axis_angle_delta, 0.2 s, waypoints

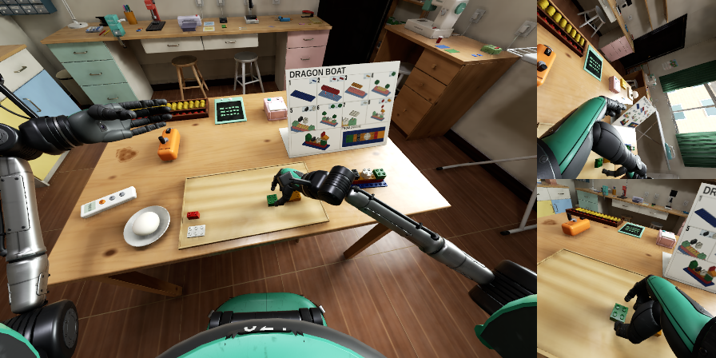R 435 -36 48, -7 43 -90, 99 14 -1, 25, tips 15 19 124, 15 75 126, 6 44 74, -10 40 66, -22 39 60. L 497 239 300, 0 -99 13, -93 5 37, 96, tips 15 12 123, 21 -106 124, 4 -106 125, -13 -107 122, -28 -104 102. Base. Head -2 44. Camera 142 -3 512, 61 -2 -79, -3 -100 0

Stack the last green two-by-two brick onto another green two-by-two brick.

right position: -0.1 0.7 -1.4; rotation: 0.51 -0.86 0.02 1.0; gripper: 2.5; thumb: 0.0 0.0 0.0; index: 0.0 0.0 0.0; middle: 0.0 0.0 0.0; ring: 0.0 0.0 0.0; little: 0.0 0.0 0.0
left position: 0.0 0.0 0.0
base: 0.0 0.0 0.0
